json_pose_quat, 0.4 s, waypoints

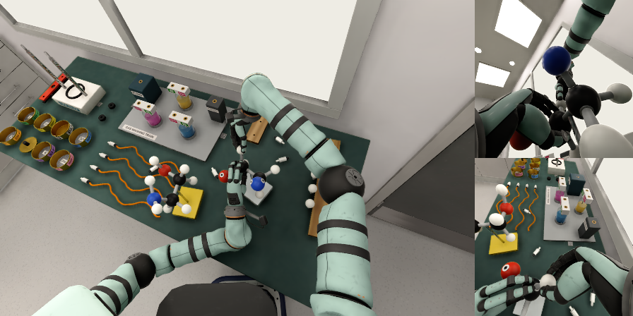R 530 -88 191, -61 5 -79, 71 47 -52, 18, tips 12 21 104, 18 51 104, 3 52 105. L 485 -86 143, 96 -23 -17, -23 -25 -94, 33, tips 13 -15 104, 18 -61 105, 3 -60 105. Base. Camera 148 -155 850, 46 10 -88, -2 -99 -13
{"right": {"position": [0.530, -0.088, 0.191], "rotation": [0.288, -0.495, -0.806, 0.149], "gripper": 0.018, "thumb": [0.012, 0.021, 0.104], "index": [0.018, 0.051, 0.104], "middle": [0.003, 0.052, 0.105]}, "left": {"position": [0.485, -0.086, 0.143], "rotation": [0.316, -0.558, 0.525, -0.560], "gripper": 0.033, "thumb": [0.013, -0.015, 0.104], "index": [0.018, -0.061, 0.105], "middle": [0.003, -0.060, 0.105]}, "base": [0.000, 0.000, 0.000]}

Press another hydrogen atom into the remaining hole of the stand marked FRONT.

{"right": {"position": [0.534, -0.088, 0.193], "rotation": [0.289, -0.498, -0.803, 0.152], "gripper": 0.024, "thumb": [0.012, 0.018, 0.105], "index": [0.019, 0.055, 0.105], "middle": [0.003, 0.056, 0.105]}, "left": {"position": [0.481, -0.086, 0.143], "rotation": [0.323, -0.557, 0.524, -0.558], "gripper": 0.038, "thumb": [0.013, -0.012, 0.104], "index": [0.019, -0.064, 0.105], "middle": [0.003, -0.063, 0.105]}}
